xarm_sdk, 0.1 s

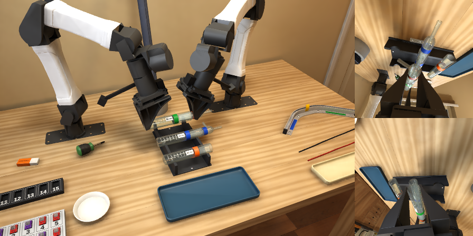R 227 -79 107, 24 23 -94, -96 -5 -26, 30. L 219 85 104, 4 -50 -86, 100 7 1, 25. Camera 895 -179 617, -77 23 -59, 29 96 -1
right.set_servo_cartesian([227.4, -78.6, 107.4, -164.6, 11.9, -83.6])
right.set_gripper_position(341)
left.set_servo_cartesian([219.2, 84.8, 104.3, 179.2, 30.2, 93.5])
left.set_gripper_position(281)

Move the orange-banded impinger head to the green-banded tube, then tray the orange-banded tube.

right.set_servo_cartesian([228.1, -79.2, 107.4, -164.7, 12.0, -83.8])
right.set_gripper_position(227)
left.set_servo_cartesian([220.3, 83.6, 104.8, 179.0, 30.5, 93.4])
left.set_gripper_position(167)
